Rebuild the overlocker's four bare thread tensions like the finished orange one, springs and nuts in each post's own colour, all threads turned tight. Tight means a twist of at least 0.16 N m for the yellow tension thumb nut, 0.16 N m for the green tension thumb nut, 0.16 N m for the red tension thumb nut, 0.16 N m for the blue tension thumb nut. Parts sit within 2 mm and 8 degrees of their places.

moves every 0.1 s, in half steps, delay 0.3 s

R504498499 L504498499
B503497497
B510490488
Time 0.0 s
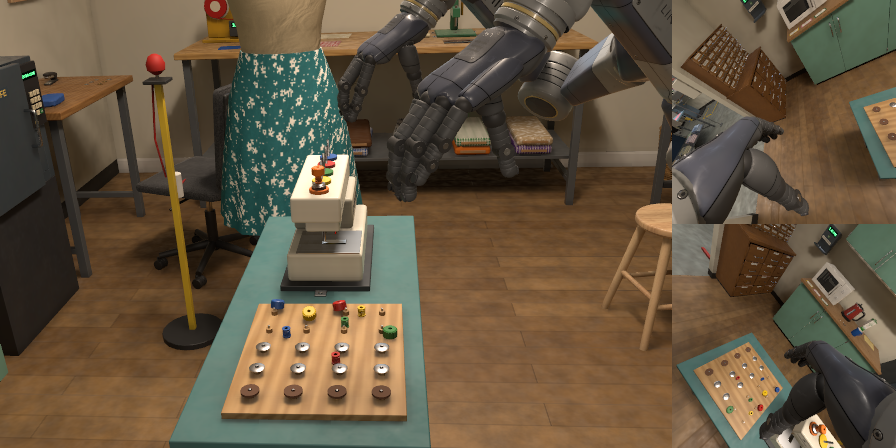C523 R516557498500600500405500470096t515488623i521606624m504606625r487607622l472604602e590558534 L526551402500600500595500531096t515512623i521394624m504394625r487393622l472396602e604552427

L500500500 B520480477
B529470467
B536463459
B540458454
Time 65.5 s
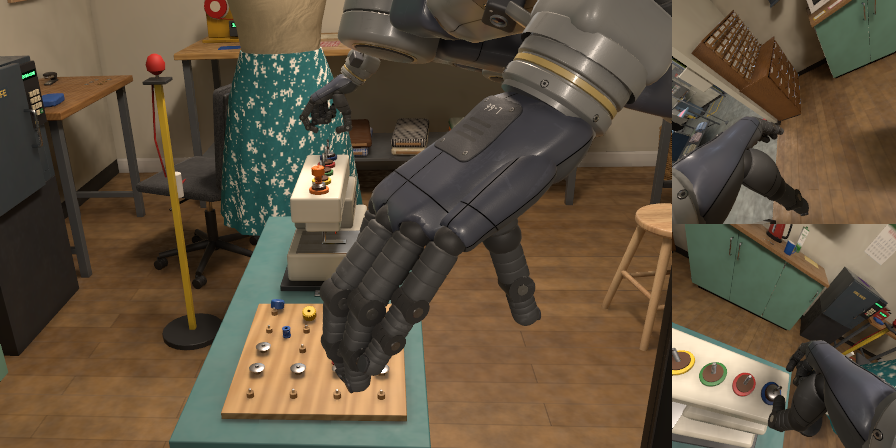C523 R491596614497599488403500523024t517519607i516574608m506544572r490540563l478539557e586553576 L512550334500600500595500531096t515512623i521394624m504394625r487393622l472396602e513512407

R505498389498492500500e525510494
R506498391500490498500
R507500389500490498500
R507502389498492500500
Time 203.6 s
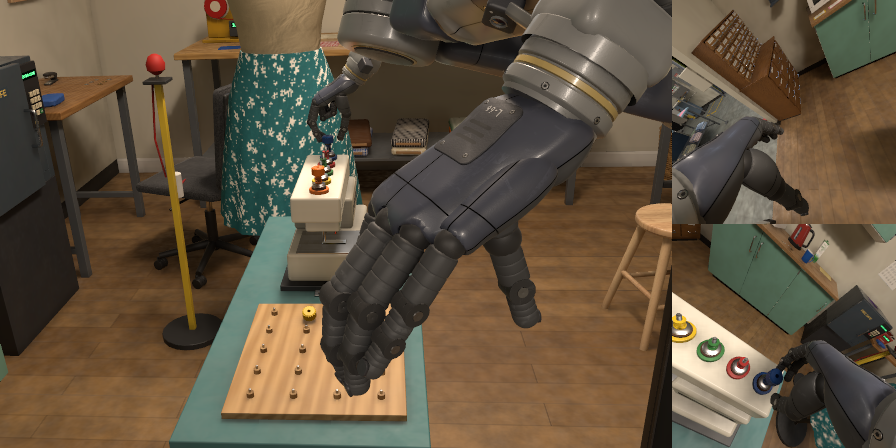C523 R491600623500600500400500508025t515526624i525568625m506564623r490543556l478542551e578546578 L512550334500600500595500531096t515512623i521394624m504394625r487393622l472396602e513512407

R500496451
R519496462t507506499r500500502l500500502
R538498486r500500502
R534500514t501501500
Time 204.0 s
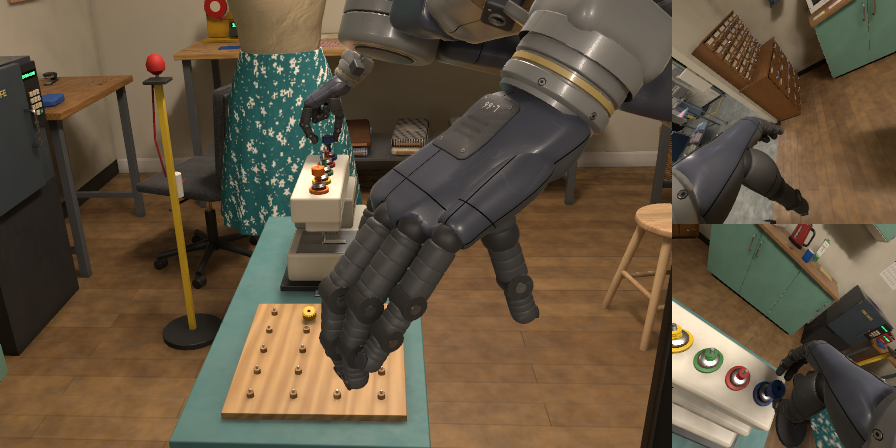C523 R489600617500600500400500508032t511520625i524567625m506567625r490542559l478541554e582546579 L512550334500600500595500531096t515512623i521394624m504394625r487393622l472396602e513512407

R517498535t499500500r500500502l500500502
R510500547r500500502
R505500546t499500500m500493498r500500502e469492502
R487500532i498497500m500494499l501500501
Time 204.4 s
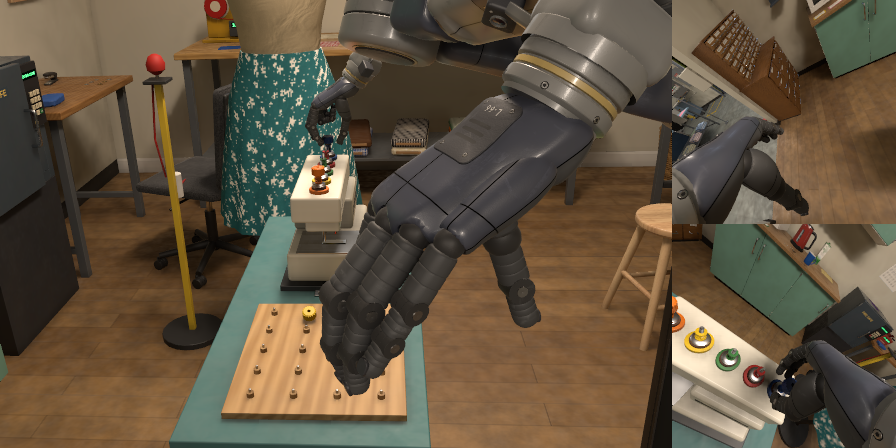C523 R493600615500600500400500507029t516526624i524568625m507573626r490542561l478541555e586547578 L512551333500600500595500531096t515512623i521394624m504394625r487393622l472396602e513512407

R468500512i498495499m500499500r500499501
R469498483i499497500r500499501l501499501
R487496464i500499500m500502500r500499501
R496496453i500501500r500500501
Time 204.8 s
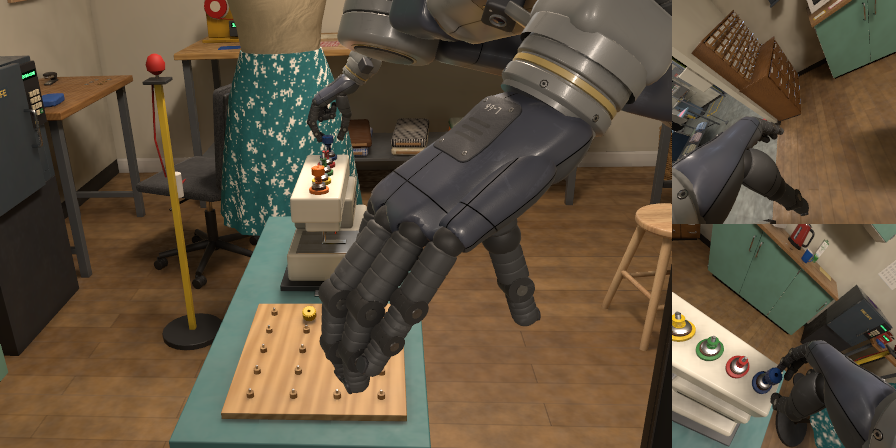C523 R491600623500600500400500508027t515526624i524569625m506566625r490542563l478541557e578546579 L512550334500600500595500531096t515512623i521394624m504394625r487393622l472396602e513512407

R500496451i500501500r500500501l500499501e523496502
R519496462t507506500
R538498486t505507499
R534500514t501501500r500500501
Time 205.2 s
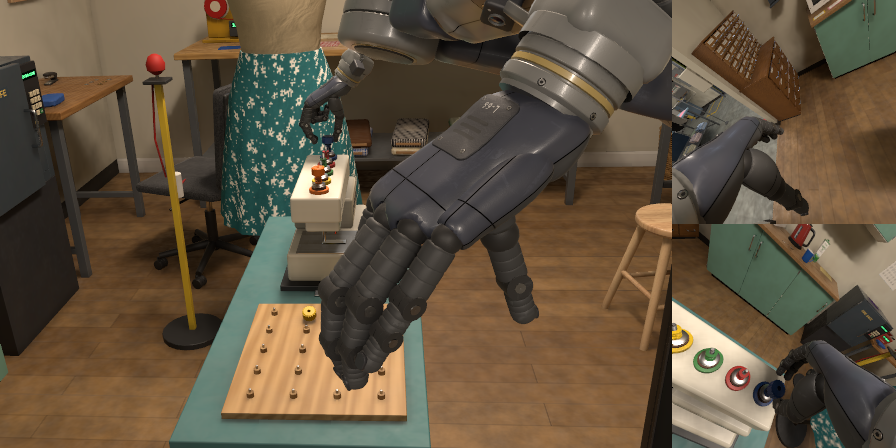C523 R488600617500600500400500508033t510520624i524568625m506568625r490541565l478540558e582546579 L512550334500600500595500531096t515512623i521394624m504394625r487393622l472396602e513512407

R517498533
R510500547t499499500
R505502546t499499500m499493499
R487500532
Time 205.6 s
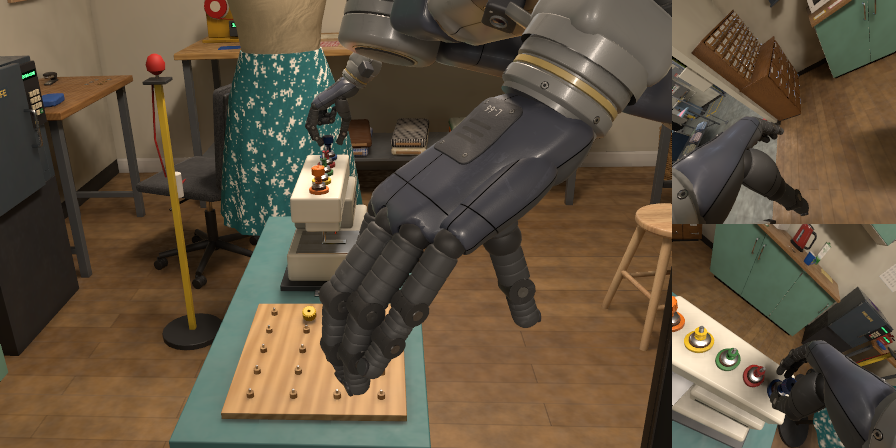C523 R493600615500600500400500507029t516527624i524568625m507573626r490541566l478539559e586546578 L512551333500600500595500531096t515512623i521394624m504394625r487393622l472396602e513512407

R468498512i499494499m500499500e451490500
R469496483e475490500
R486496462i500499500m500501500
R496496453i500501500
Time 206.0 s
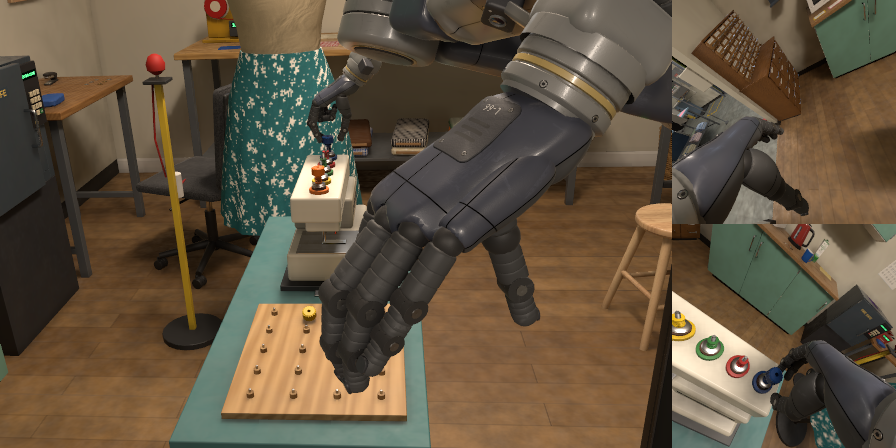C523 R490601623500600500400500508027t515526624i524568625m506567625r490541566l478539559e578546579 L512550334500600500595500531096t515512623i521394624m504394625r487393622l472396602e513512407

R502498450t504503500
R519498462t506506500
R538498486t504506499
R534498514t501502500
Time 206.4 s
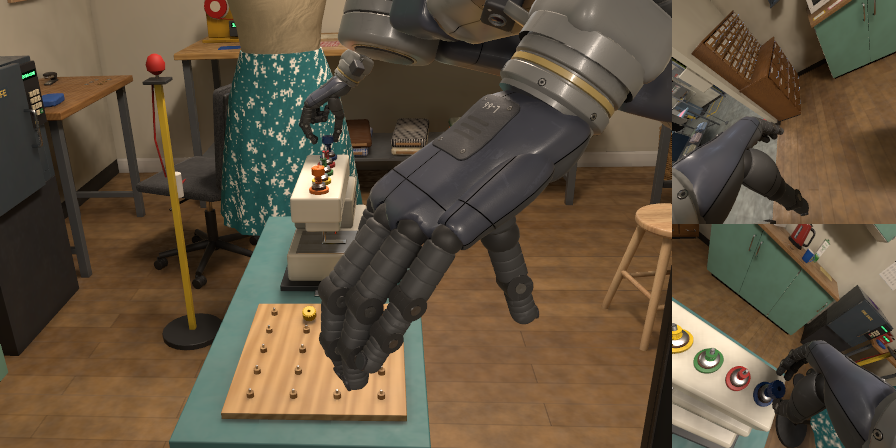C523 R488600617500600500400500508033t511520625i524568625m506568625r490541566l478539559e582546579 L512550334500600500595500531096t515512623i521394624m504394625r487393622l472396602e513512407

R517498535e492496500
R510500547t499499500e476494502
R505500546t499499500m499494499e469496502
R487500532m500495499e457496501
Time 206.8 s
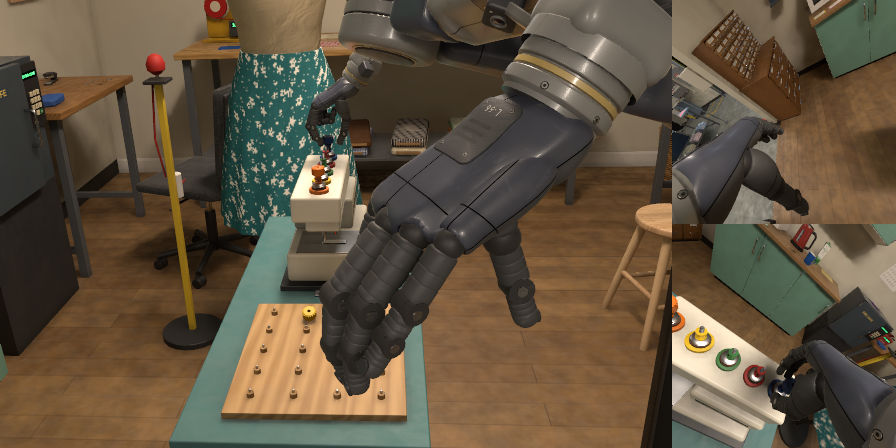C523 R493600615500600500400500507029t516526624i524568625m507572626r490541566l478539559e586546578 L512551333500600500595500531096t515512623i521394624m504394625r487393622l472396602e513512407

R468498512i499494499m500499500
R469498483i500497500
R486498462i500499500m500501500
R496496453i500501500
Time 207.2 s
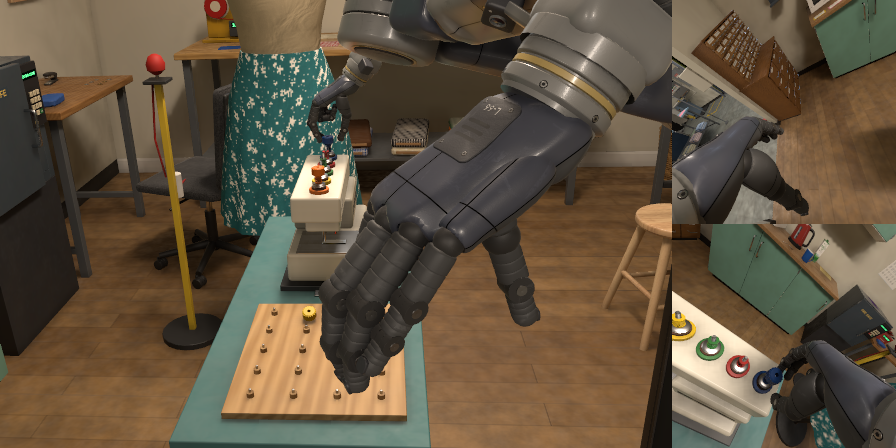C523 R490601623500600500400500508027t515526624i524568625m506567625r490541566l478539559e578546579 L512550334500600500595500531096t515512623i521394624m504394625r487393622l472396602e513512407

R502496452t505503500i500501500
R520498464t507506500
R538498486t505506499e539498500
R534498514t500502500
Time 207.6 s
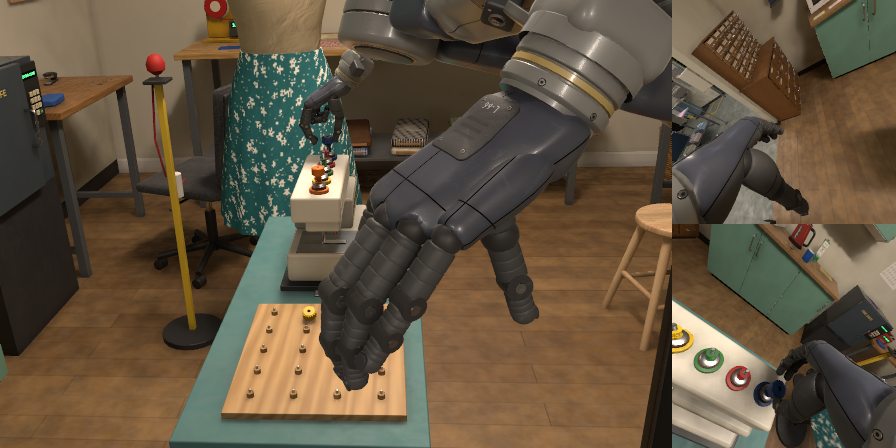C523 R488601617500600500400500508033t511520625i524568625m506568625r490541566l478539559e582546579 L512550334500600500595500531096t515512623i521394624m504394625r487393622l472396602e513512407

R517498533t499500500
R509500545
R509500545m499493498
R510500531m499494499
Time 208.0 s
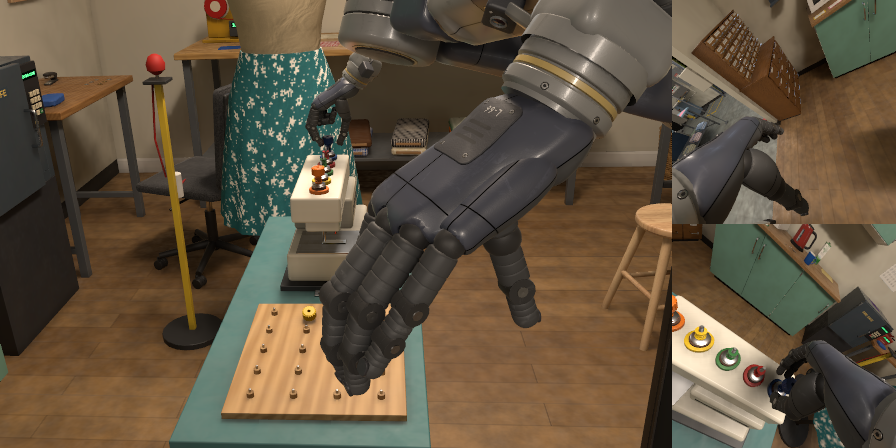C523 R493600615500600500400500507029t516526624i524568625m507573626r490541566l478539559e586546578 L512551333500600500595500531096t515512623i521394624m504394625r487393622l472396602e513512407

Ri499494499m500499500
Ri499493499
Ri499492499
R501498498i499491499m500501500
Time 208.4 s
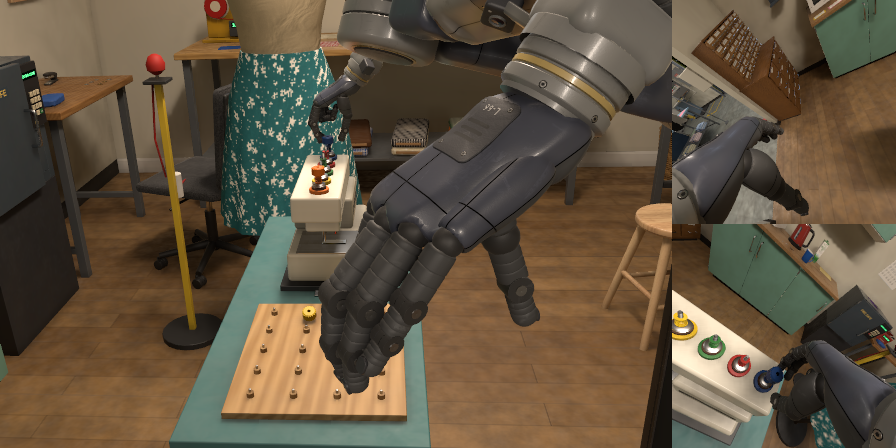C523 R494601623500600500400500508029t516526624i525573626m506566625r490541566l478539559e583546579 L512550334500600500595500531096t515512623i521394624m504394625r487393622l472396602e513512407

R481498499i499491498
R464498497i499491498
R470498481i499496499
R487498464i500503501e507492502
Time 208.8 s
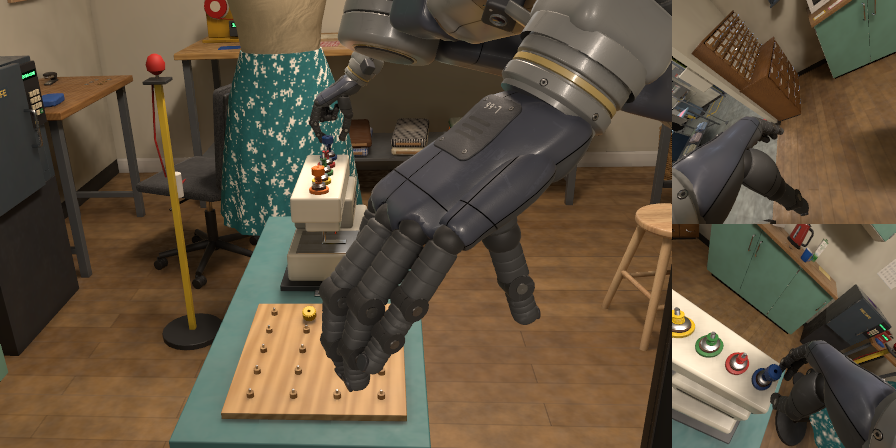C523 R493601623500600500400500508027t516526624i524569626m506568625r490541566l478539559e581546579 L512550334500600500595500531096t515512623i521394624m504394625r487393622l472396602e513512407

R496498453i501505501
R502498450
R519498462t507506500
R538496486t505506499
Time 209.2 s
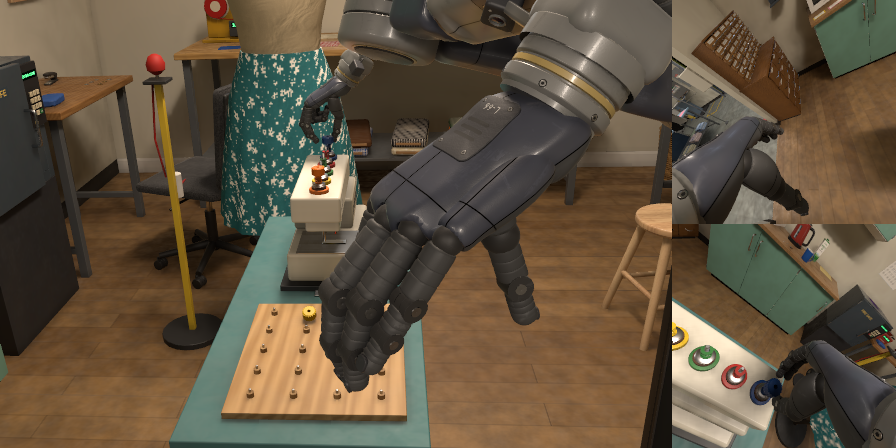C523 R488601620500600501400500508029t509522624i523565625m506568625r490541566l478539559e581545579 L512550334500600500595500531096t515512623i521394624m504394625r487393622l472396602e513512407

R533498514t501501500
R517500533t499499500
R512500547
R505500546m499494499
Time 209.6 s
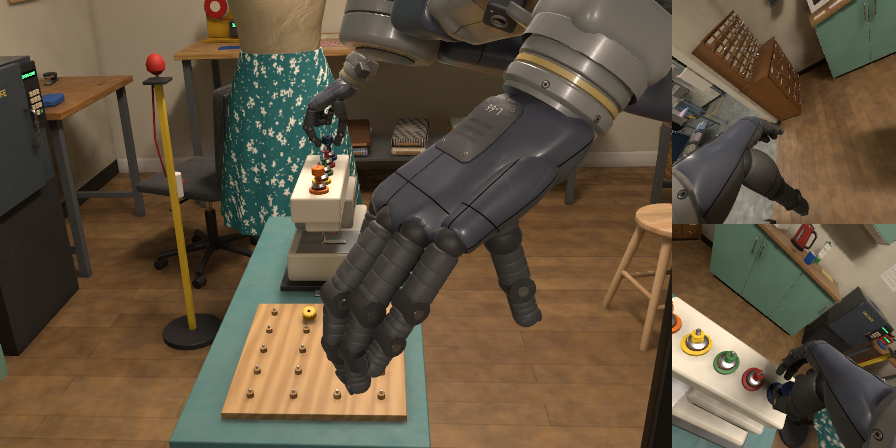C523 R492600614500600501400500508027t517527624i524568625m506570626r490541566l478539559e587546578 L512551333500600500595500531096t515512623i521394624m504394625r487393622l472396602e513512407

R486500533m500494499
R468498512i498494499m500499500e451490500
R471498483i499498500e474490502
R486498462
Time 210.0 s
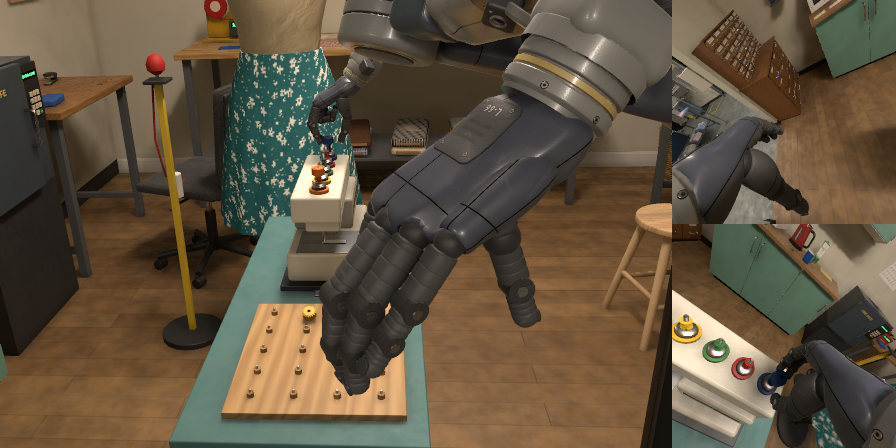C523 R493601622500600500400500508029t515525624i525571626m506568625r490541566l478539559e581547578 L512550334500600500595500531096t515512623i521394624m504394625r487393622l472396602e513512407

R496496453m500501500
R502496452t505503500
R520496464t507507500
R538498486
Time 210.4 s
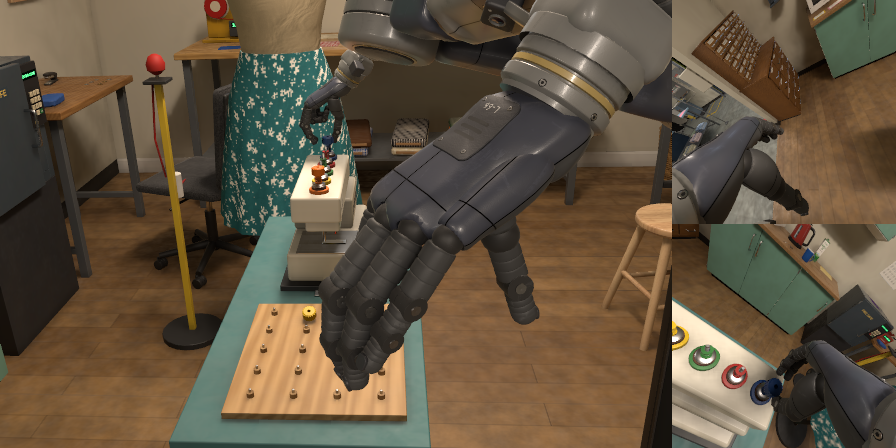C523 R488601619500600501400500508031t510521625i523567625m506567625r490541566l478539559e581545579 L512550334500600500595500531096t515512623i521394624m504394625r487393622l472396602e513512407

R533500514t500501500
R517500533
R512500547e476494502
R505500546m499494499
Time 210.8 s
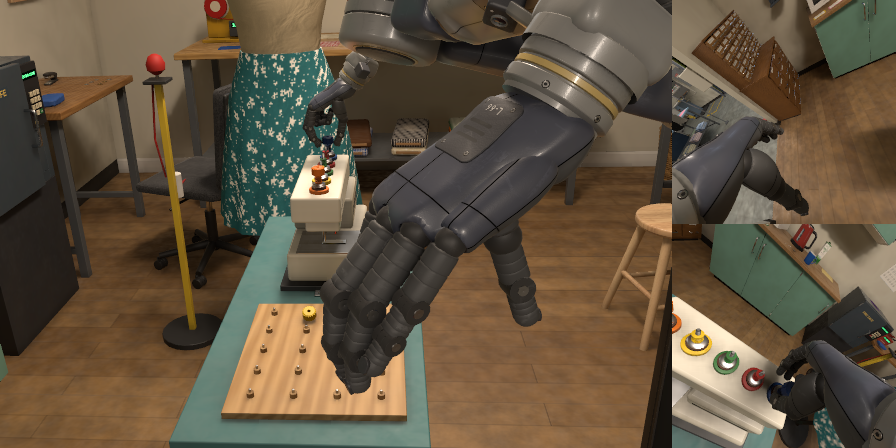C523 R492601614500600501400500508027t516527625i523567625m506570626r490541566l478539559e587547578 L512551333500600500595500531096t515512623i521394624m504394625r487393622l472396602e513512407

R486498533m500494499
R468498512m500499500
R471498483
R486498462
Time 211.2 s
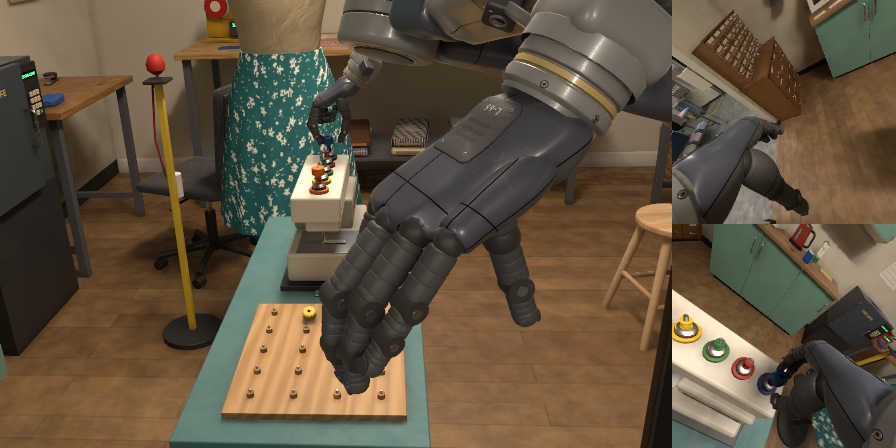C523 R493601622500600500400500508029t515526625i524571626m506568625r490541566l478539559e581546579 L512550334500600500595500531096t515512623i521394624m504394625r487393622l472396602e513512407

R496496453
R502496450e523496502
R519498462t507506499e533496502
R538498486t504506499e539500500
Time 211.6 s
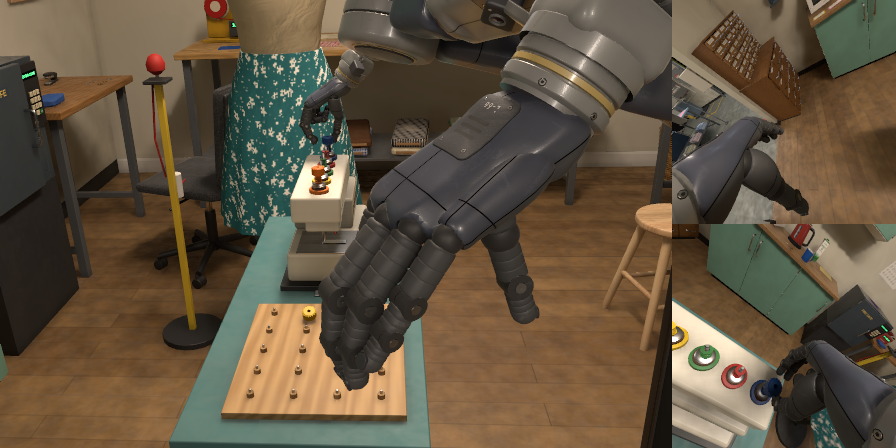C523 R488601620500600501400500508031t510522625i523568625m506568625r490541566l478539559e581546579 L512550334500600500595500531096t515512623i521394624m504394625r487393622l472396602e513512407

R535498516t501501500
R517498535t499500500
R510500547t499499500
R505502544m499493498
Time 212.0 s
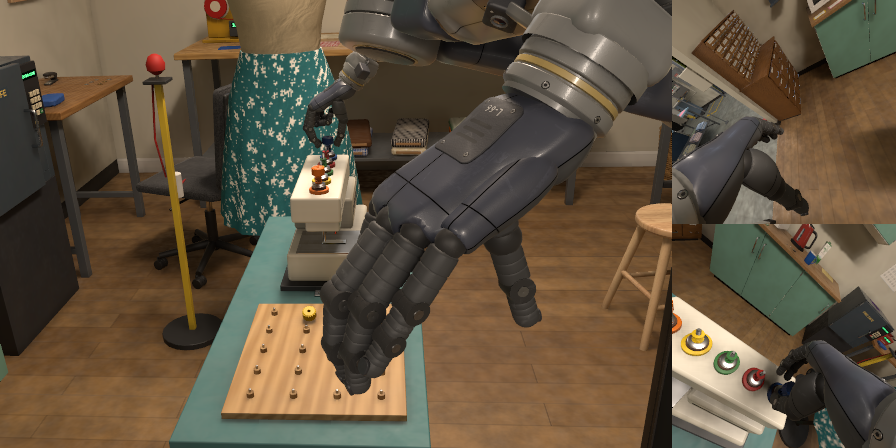C523 R492601614500600500400500508027t516526624i523568625m506570626r490541566l478539559e587546579 L512551333500600500595500531096t515512623i521394624m504394625r487393622l472396602e513512407

R487502532
R468500512i499495499m500499500
R469496483m500501500
R486496462e507494502
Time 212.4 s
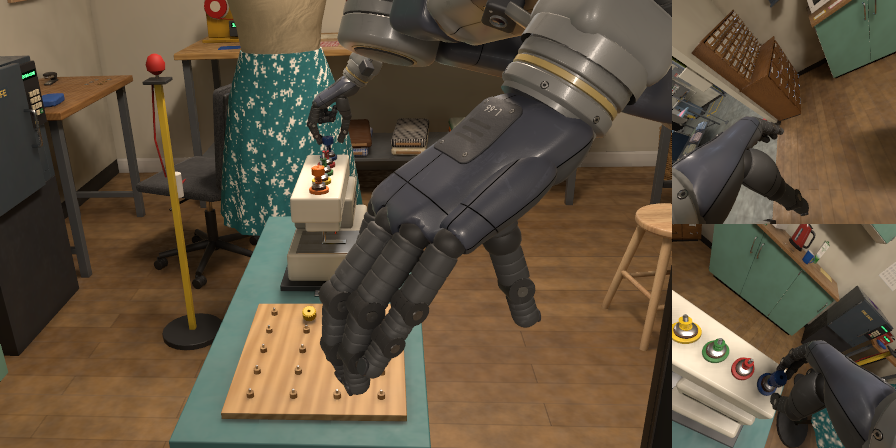C523 R493601622500600500400500508029t515526624i524571626m506567625r490541566l478539559e581547579 L512551334500600500595500531096t515512623i521394624m504394625r487393622l472396602e513512407

R498498453e523494502
R502498450i500501500
R518496465t506506500
R538498486t504506500
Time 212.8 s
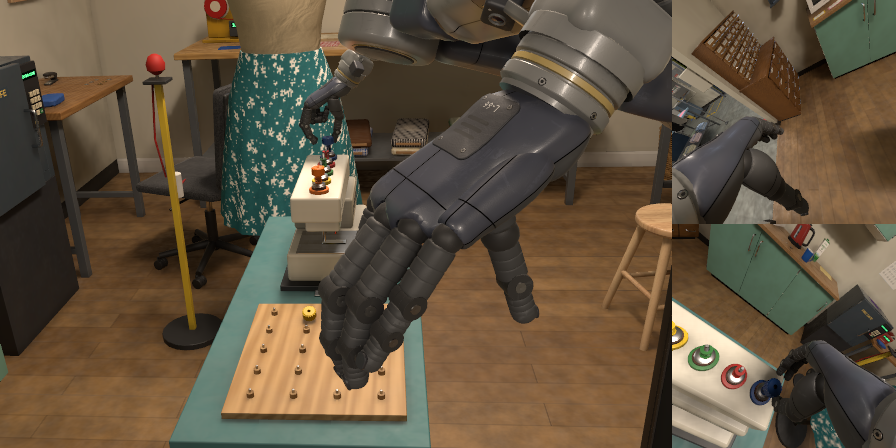C523 R488601620500600501400500508031t510522624i523567625m506568625r490541566l478539559e581545579 L512550334500600500595500531096t515512623i521394624m504394625r487393622l472396602e513512407

R534500514t501502500
R517500533t499500500
R512500547t499499500
R505500546m499494499
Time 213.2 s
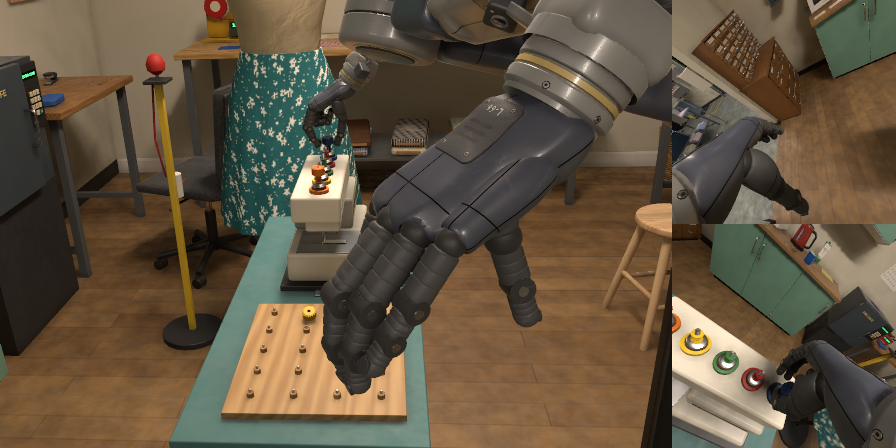C523 R493601614500600500400500508028t516527624i523568625m507571626r490541566l478539559e587546578 L512551333500600500595500531096t515512623i521394624m504394625r487393622l472396602e513512407

R486498533i500496500m500494499e459490500
R468498512i499494499m500499500e452490500
R471496483e475496500
R486498462i500500499e508500500
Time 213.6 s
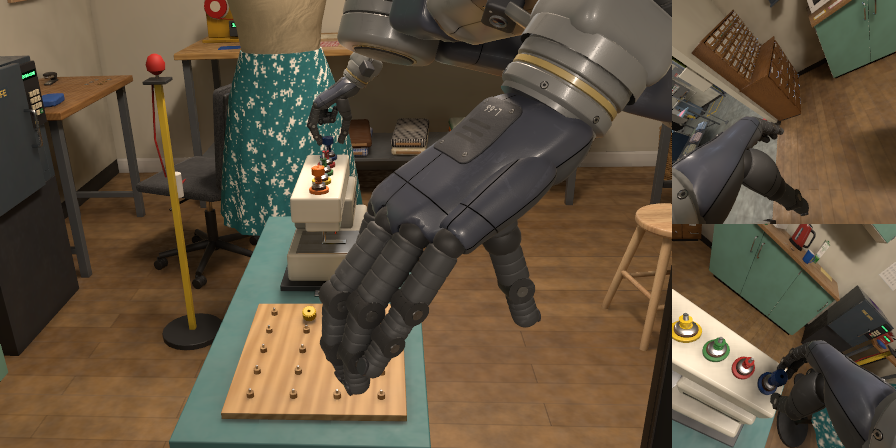C523 R493601622500600500400500508029t515526624i524571626m506568625r490541566l478539559e581546579 L512550334500600500595500531096t515512623i521394624m504394625r487393622l472396602e513512407

R496496453i500501500m500501500e521496503
R502498450
R519498462t507506500
R538498486
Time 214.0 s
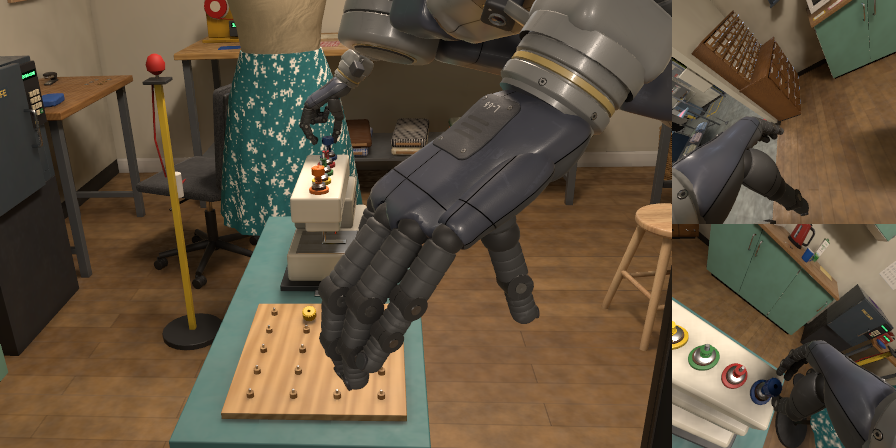C523 R488601620500600501400500508030t510522625i524567625m506567625r490541566l478539559e581545579 L512550334500600500595500531096t515512623i521394624m504394625r487393622l472396602e513512407

R533498514t501501499
R517498533t499500500
R512500547m500496499
R509500545m499493498
